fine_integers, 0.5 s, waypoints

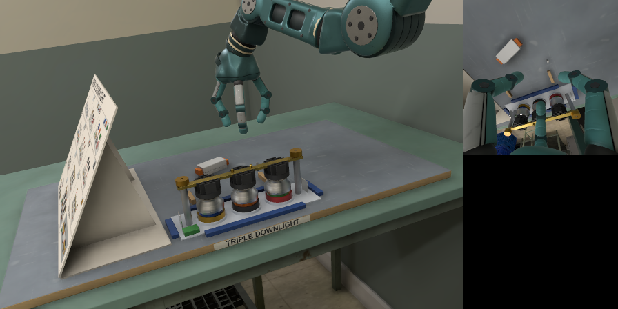R 526 230 965, 0 0 -100, -69 -73 0, 68, tips 0 -42 153, 37 21 152, -37 21 152. Base. Camera -312 391 1219, 92 -14 -36, -19 -97 -11
52607,22979,96539,29160,-11607,-49,6837,0,-4236,15276,3683,2126,15248,-3687,2129,15235,0,0,0

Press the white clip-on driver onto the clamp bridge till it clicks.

52366,22971,96677,29168,-11609,-14,6867,0,-4246,15273,3676,2114,15240,-3699,2127,15228,5791,0,-1
